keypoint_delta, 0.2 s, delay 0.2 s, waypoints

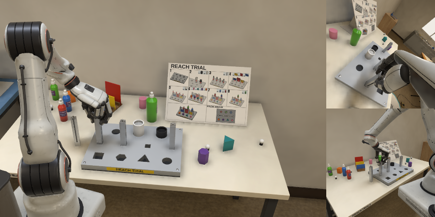R -267 815 1124, 0 100 -1, 100 0 -7, 17, tips 22 46 177, 34 85 178, 9 85 178, -14 61 79, -31 60 72. Base. Camera 1736, 1 56 83, 100 -2 0

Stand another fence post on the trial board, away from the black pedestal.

R499505500515500498486500500t504536486i497483494m498482491r499500500l501499501 B500500500
